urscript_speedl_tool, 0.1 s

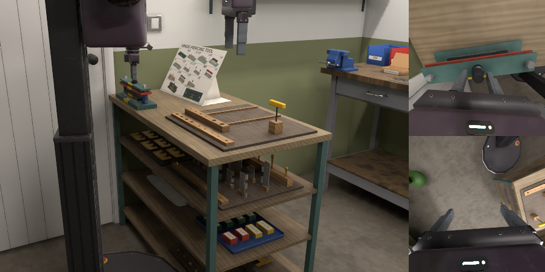R 76 125 1040, 0 100 0, -18 0 98, 110. L -352 407 2086, 0 100 0, 30 0 -96, 44. Base. Camera 1361, 0 33 95, 100 -1 0

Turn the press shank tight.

speedl(in_tool([0.000, 0.000, 0.000, 0.00, 0.00, 0.00]), a=5) # right
rq_move(1) # right
speedl(in_tool([0.000, -0.001, -0.039, 0.00, 0.00, 0.00]), a=5) # left
rq_move(152) # left
set_base([0.000, 0.000, 0.00])
